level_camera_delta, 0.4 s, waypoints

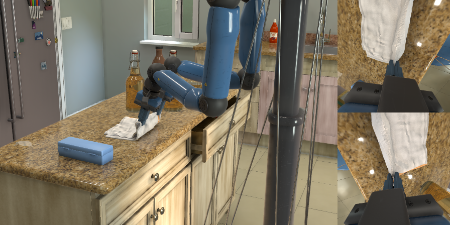R -48 593 1967, -29 94 15, -88 -33 35, 7. L -109 592 1816, -29 95 14, 88 32 -35, 3. Base. Camera 1579, 0 29 96, 100 0 0

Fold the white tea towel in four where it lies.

R539546485497500495523 L539547485498500495527 B500500500
